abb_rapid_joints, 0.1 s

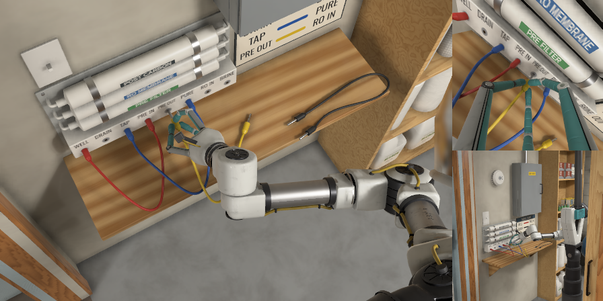R joints 41 32 -68 112 -3 -71 151, 682 -51 882, 82 10 -57, 18 -98 10, 10, tips 0 -12 199, 7 3 198, -12 9 200. Torso joints 354. Base. Camera 61 162 2092, 37 -21 -90, -49 -87 0
MoveAbsJ [40.7,31.7,-68.1,111.6,-3.0,-71.3,151.2], vmax, fine, tool0;
g_MoveTo 9.9;
Set_thumb [0.0,-11.6,199.2];
Set_index [7.1,3.5,198.3];
Set_middle [-11.6,8.8,199.7];
Set_torso [354.3];
Set_base [0.0,0.0,0.0];

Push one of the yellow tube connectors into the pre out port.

MoveAbsJ [40.5,31.1,-67.2,110.5,-2.9,-70.7,150.3], vmax, fine, tool0;
g_MoveTo 0.0;
Set_thumb [0.0,-5.9,197.3];
Set_index [3.2,2.5,196.7];
Set_middle [-3.1,1.4,195.8];
